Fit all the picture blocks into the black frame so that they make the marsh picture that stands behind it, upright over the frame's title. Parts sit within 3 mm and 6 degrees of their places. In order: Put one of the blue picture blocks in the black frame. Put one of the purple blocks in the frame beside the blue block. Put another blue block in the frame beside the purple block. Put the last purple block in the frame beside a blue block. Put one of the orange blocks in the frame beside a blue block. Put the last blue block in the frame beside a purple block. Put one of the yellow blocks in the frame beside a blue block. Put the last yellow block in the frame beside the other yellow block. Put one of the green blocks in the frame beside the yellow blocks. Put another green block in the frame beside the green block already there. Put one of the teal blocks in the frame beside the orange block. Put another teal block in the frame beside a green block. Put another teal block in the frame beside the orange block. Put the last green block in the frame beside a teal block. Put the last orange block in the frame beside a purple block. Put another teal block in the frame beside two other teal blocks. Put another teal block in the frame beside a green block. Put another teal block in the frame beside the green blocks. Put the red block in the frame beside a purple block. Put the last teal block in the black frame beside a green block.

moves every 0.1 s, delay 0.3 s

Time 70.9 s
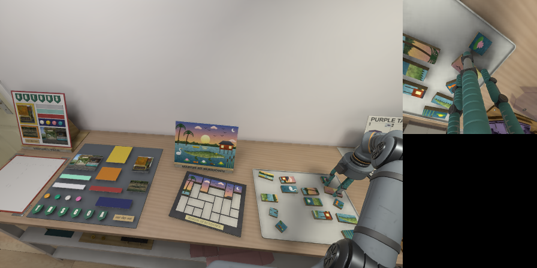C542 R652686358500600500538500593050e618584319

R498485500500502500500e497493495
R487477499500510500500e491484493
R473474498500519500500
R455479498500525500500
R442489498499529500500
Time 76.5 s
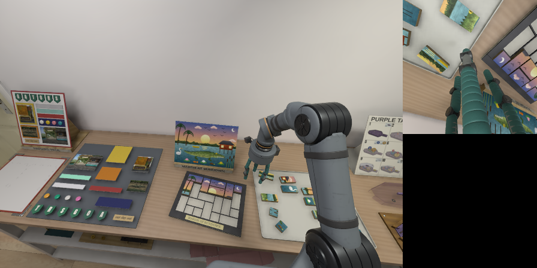C542 R562677373499600499463499407063e564563329

R516510506
R505510502
R500507500500501500500
R499502500500501500500
hold
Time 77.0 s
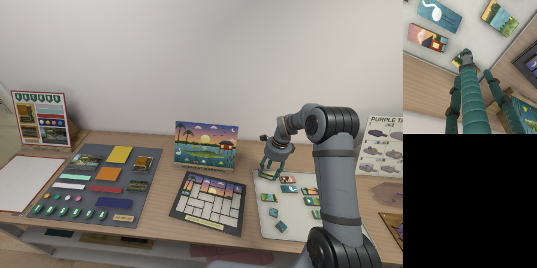C542 R579681378500600500461500408063e575569334

hold
R499505501
R499509502e501508502
R500508502
R501505500
hold
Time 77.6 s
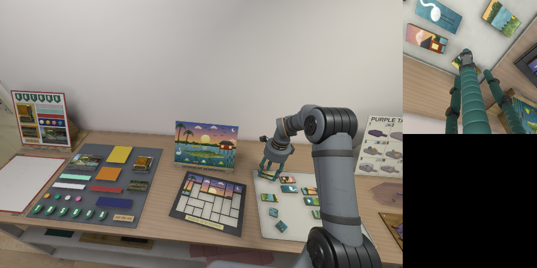C542 R579683379500600500460500408063e575570335

hold
hold
R500500500500500500484
hold
hold
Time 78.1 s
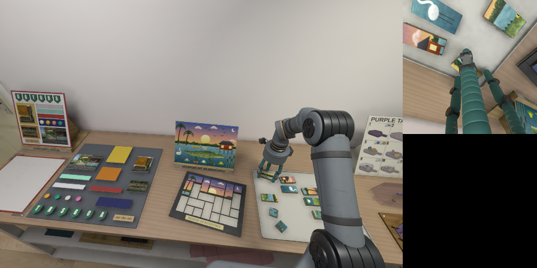C542 R579686379500600500460500408063e575572335

hold
hold
hold
hold
R500500500500500500496
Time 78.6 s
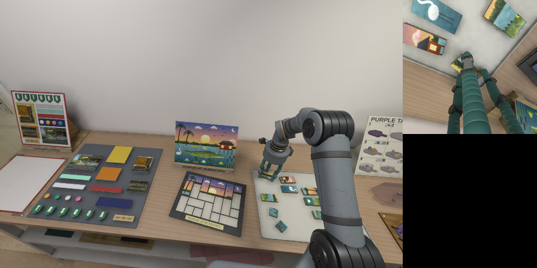C542 R579686379500600500460500408049e575572335

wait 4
R500493500
R498485499
R488478495500499500500
R475475490
R459480485500498500500
R446488479
R441495477499498500500
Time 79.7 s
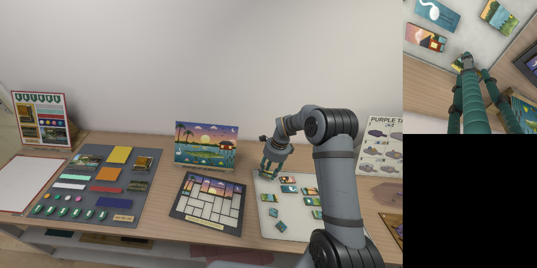C542 R576680378500600500460500408049e574569332

R440499476499498500500
R439500476499497500500
R439500476
R440500477500498501500
R441501477500498501500e467500491
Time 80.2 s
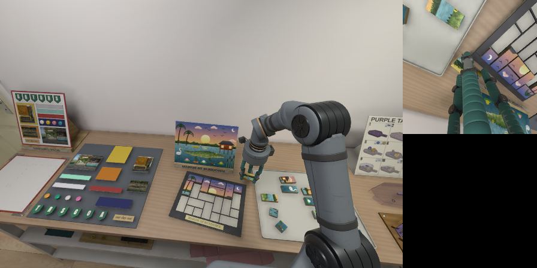C542 R549674368500600500464501407049e558560326

R444502478499497501500e469503492
R448504480
R458508485500498500500
R470512489
R484514494500499501500
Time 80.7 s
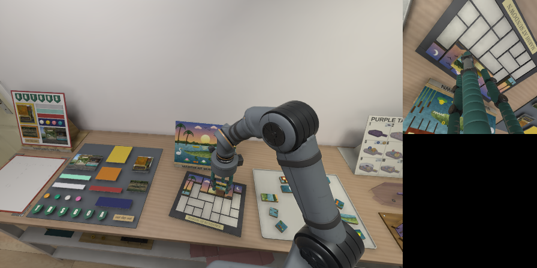C542 R516674357500600500468500405049e539559322

R495512498
R500507500
hold
hold
hold
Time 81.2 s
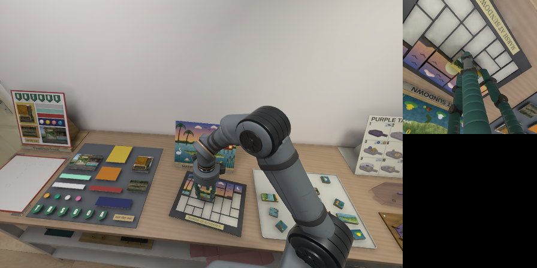C542 R502680352500600500470500405049e529562322

R501503500
R501506500
R500507500
R500505500
R500504500
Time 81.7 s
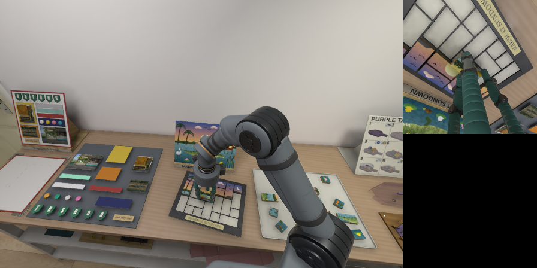C542 R502681352500600500470500405049e528563322

R500503500500500500510
R500501500500500500506
hold
hold
hold
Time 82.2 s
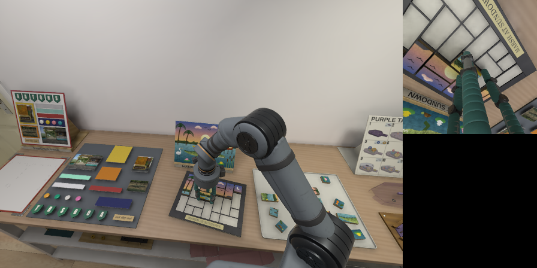C542 R502683352500600500470500405054e527565323

hold
R500493500
R503486500500499500507
R518484500500498500500
R537487500500498500500
R553492500500497500500
R562496499500496500500
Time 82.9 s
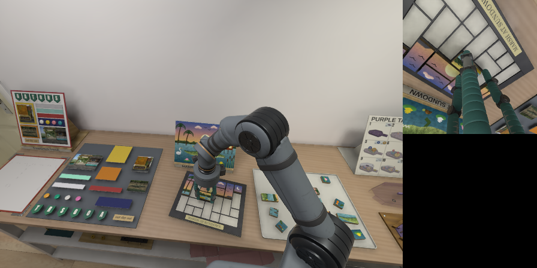C542 R502680352500600500470500404056e529563322

R566498500499496500500
R567499500499496500500
R566500499500495499500
R565501499500495499500
R562501499500496499500
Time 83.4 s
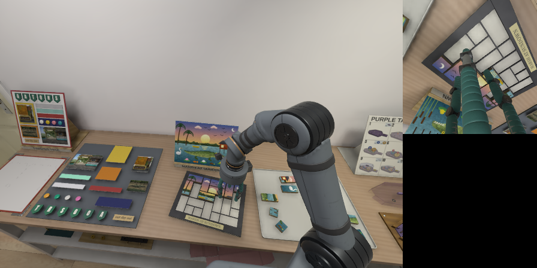C542 R534676351499600500477500403063e552556317

R556503500500496500500
R547506500500496499500
R535509500500497499500e520508502
R519511501500498499500e511509504
R507511500e504509504
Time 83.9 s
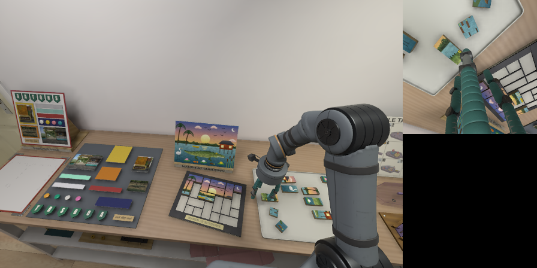C542 R564677350499600500484500401063e568555315

R500507501e499505504
hold
hold
hold
R500504498
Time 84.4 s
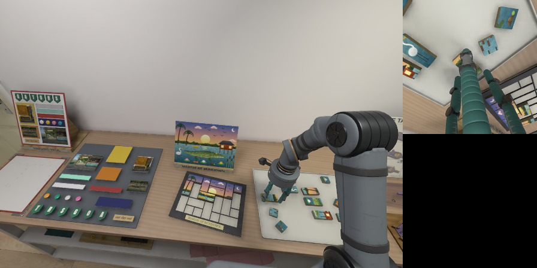C542 R574682350500600500488500401063e574559316

R500508498
R500508499
R500505500
R500502500
R500501500
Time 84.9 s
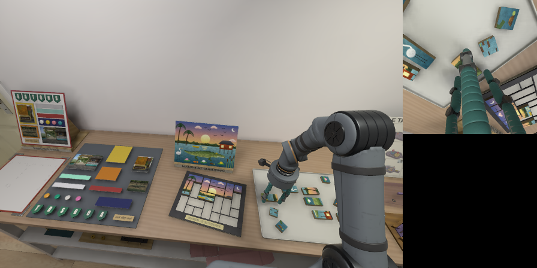C542 R574684349500600500488500401063e574560317

hold
R500500500500500500484
hold
hold
hold
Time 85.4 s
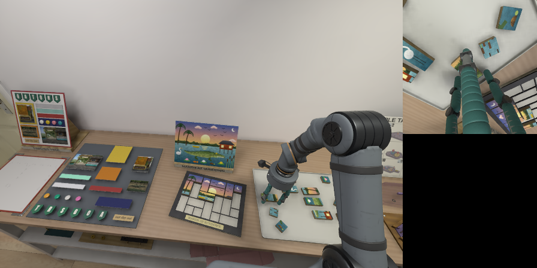C542 R574685349500600500487500401063e574561318

hold
hold
R500500500500500500496
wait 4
R500494500
R499487500500498500500
R492480499500491500500
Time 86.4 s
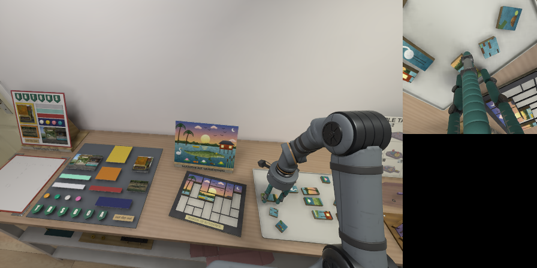C542 R574685349500600500487500401049e574561318

R481476497499484500500
R465480496499476500500
R450487495500470500500
R443494494500466500500
R441498493499464500500
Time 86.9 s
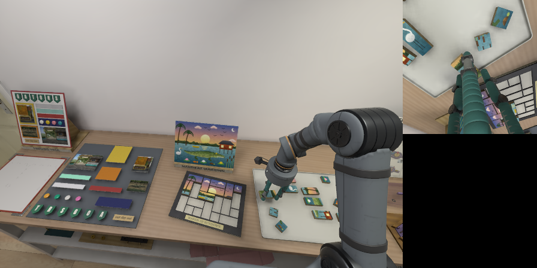C542 R568676349500600500505500400049e572556313

R441500493499463501500
R441501494499463501500
R447502495500465501500
R453505495500467501500
R464510496500471501500
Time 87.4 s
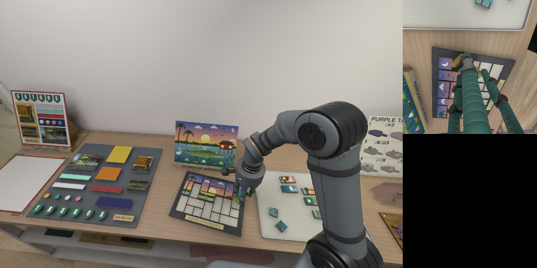C542 R537674346501600500565499424049e555553313

R475513497500476501500
R487512499500486501500
R496510500500495501500
R500506500
Re502502499
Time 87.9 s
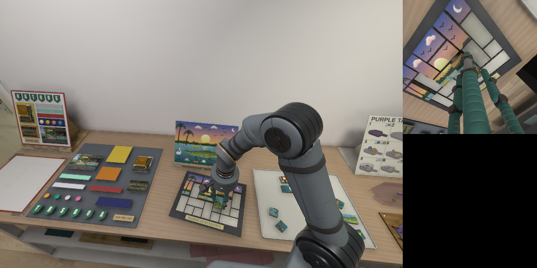C542 R517678344500600500595500468049e539556316

hold
hold
R500503500
R500506500
R500507500
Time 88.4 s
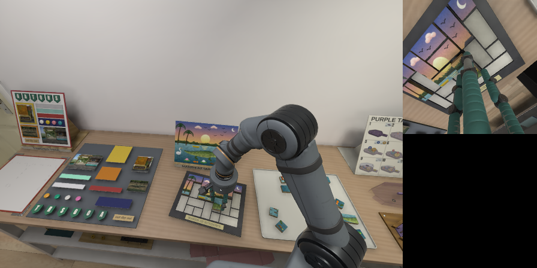C542 R517680344500600500595500470049e538558317

R500506500
R500504500
R500502500500500500510
R500501500500500500506
hold
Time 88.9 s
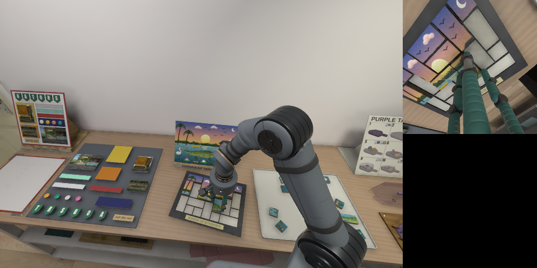C542 R517683344500600500595500470049e537560318

hold
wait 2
R500493500
R503487500500502500503
R516485498500506500500
R533486496500511500500
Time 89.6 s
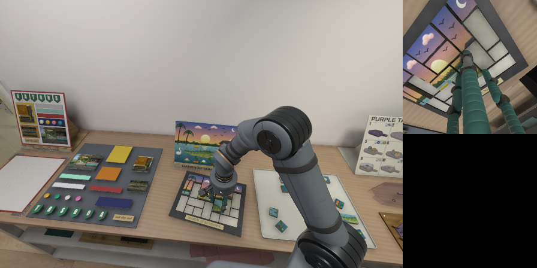C542 R517683344500600500595500470056e537560319

R548491494500515500500
R557495493500518500500
R561498492499519500500
R563500492499521499500
R562500492500522499500
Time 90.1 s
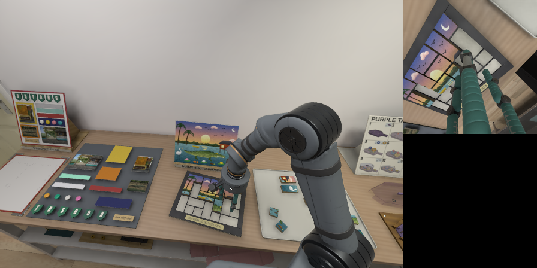C542 R529677343500600501590501456059e547555313

R562500492500523499500
R562500492500524499500
R563500492500525499500e537502487
R562500493500525499500e536503487
R563500492500524499500e536505488
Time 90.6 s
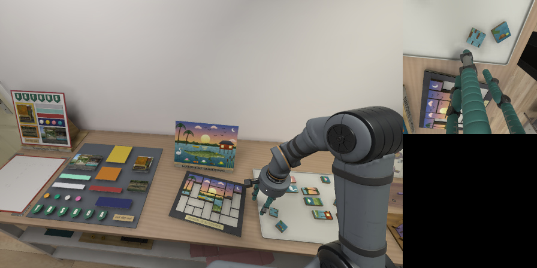C542 R563676337499600500566501425059e568552307

R562501493500522499500e534504492
R561501493500521499500e533506492
R557501494500520499500
R551502494500519499500
R542506496500517499500
